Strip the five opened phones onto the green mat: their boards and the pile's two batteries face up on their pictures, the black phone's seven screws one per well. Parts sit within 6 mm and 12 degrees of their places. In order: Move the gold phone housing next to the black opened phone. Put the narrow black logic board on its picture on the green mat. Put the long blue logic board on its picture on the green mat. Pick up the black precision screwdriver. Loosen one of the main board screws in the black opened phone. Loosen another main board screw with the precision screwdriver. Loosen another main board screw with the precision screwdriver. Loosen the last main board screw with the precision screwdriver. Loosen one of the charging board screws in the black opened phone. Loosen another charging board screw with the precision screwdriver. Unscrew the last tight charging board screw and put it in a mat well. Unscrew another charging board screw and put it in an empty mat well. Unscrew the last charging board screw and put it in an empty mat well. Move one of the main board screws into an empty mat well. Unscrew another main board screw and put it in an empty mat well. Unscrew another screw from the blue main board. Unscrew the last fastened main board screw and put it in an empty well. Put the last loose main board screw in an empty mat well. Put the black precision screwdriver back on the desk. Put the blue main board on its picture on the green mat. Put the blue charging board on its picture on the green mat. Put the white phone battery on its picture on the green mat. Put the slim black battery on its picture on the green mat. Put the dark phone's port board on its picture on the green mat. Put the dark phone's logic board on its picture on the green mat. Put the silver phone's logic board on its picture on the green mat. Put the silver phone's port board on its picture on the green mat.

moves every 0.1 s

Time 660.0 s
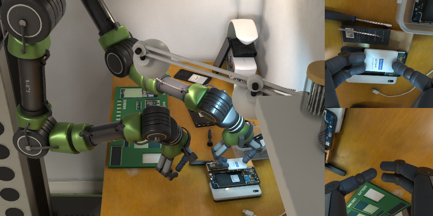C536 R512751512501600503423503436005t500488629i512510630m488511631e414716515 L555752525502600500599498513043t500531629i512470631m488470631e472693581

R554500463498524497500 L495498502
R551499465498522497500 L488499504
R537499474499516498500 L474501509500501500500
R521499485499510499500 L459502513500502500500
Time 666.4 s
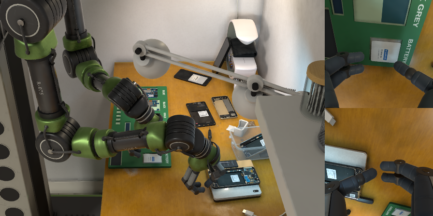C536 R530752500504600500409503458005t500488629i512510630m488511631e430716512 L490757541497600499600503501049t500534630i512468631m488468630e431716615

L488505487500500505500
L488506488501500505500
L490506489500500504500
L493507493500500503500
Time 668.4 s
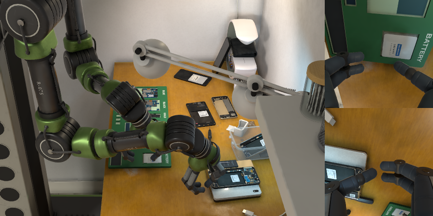C536 R530752500504600500409504458005t500488629i512510630m488511631e430716512 L485758538491600499600509501049t500534630i512468631m488468630e432716613

L499482501
L499490501
hold
hold
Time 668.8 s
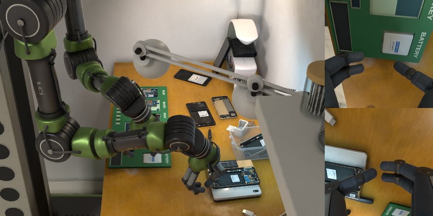C536 R530752500504600500409504458005t500488629i512510630m488511631e430716512 L485754538491600499600509501049t500534630i512468631m488468630e432716612

hold
R502499508500492500500 L499498506500499500500
R506499517500484500500 L498497513
R511498528500473501500 L498495521500498501500
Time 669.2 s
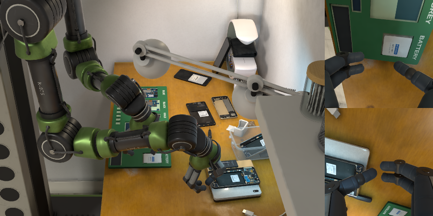C536 R531752503504600501414503449005t500488629i512510630m488511631e431716512 L485754540491600499600509502049t500534630i512468631m488468630e432716613

R513498535500466501500 L497495526500497502500
R515497538499462501500 L497494529500497502500
R515497539499460501500 L497494531500497501500
R515497539500460501500 L497494531500497501500
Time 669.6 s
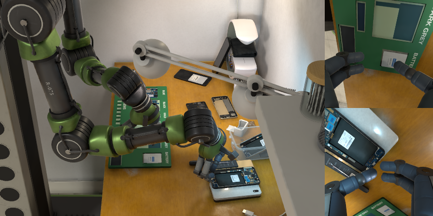C536 R536751516502600500445501417005t500488629i512510630m488511631e440716511 L484752550489599499599511505049t500534630i512468631m488468630e429716619

R515497539500460501500 L497494531500497501500
R515498540500460501500 L497495530500497502500
R515498539499462501500 L497494529500497502500
R512498533499468501500 L498495524
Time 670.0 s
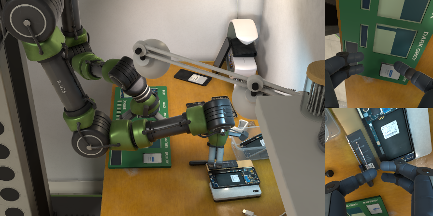C536 R541751529500600500488500401005t500488629i512510630m488511631e453713512 L483750560487599498599513509049t500534630i512468631m488468630e425717625

R509497525500476500500 L498496519500498500500
R505498514500485500500 L498498511500499500500
hold
hold
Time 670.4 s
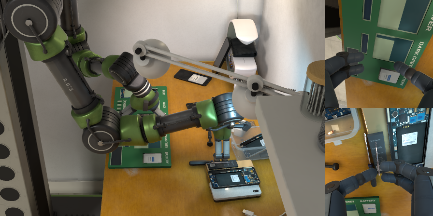C536 R543751534500600499505499400005t500488629i512510630m488511631e459711514 L483749563487599498599513510049t500534630i512468631m488468630e422716628

hold
hold
hold
R500506501
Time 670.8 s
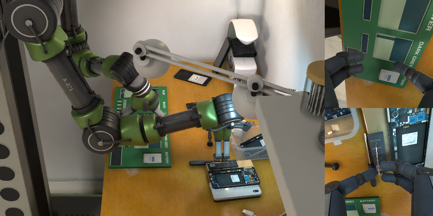C536 R543751534500600500505500400005t500488629i512510630m488511631e459711514 L483749563487599498599513510049t500534630i512468631m488468630e422716628

R501512501
R501517501501501500500
R501518501
R500515501
